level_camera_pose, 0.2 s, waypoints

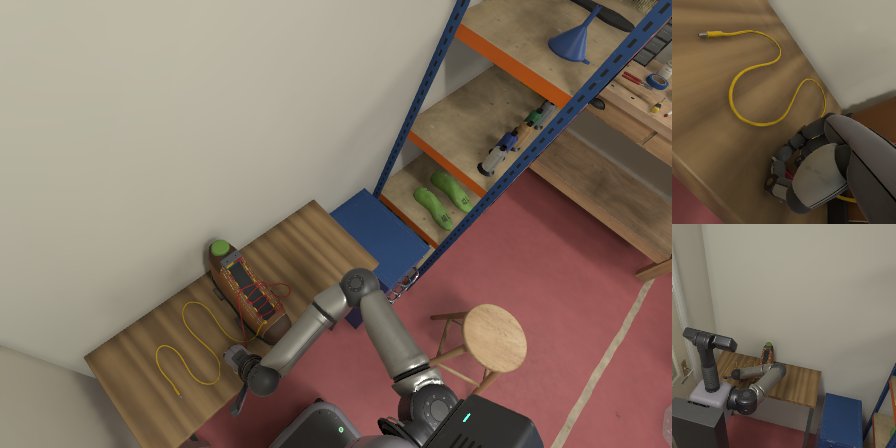R -95 1044 171, 0 100 0, -73 0 69, 0, tips 15 31 90, 16 45 92, 5 37 57, -8 35 51. Base. Camera 1043, 14 84 52, 99 -17 0
R476761293500600500427500569000t500500500i500500500m500500500r500500500 B500500500

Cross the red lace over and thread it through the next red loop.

Rt500497500i500502500
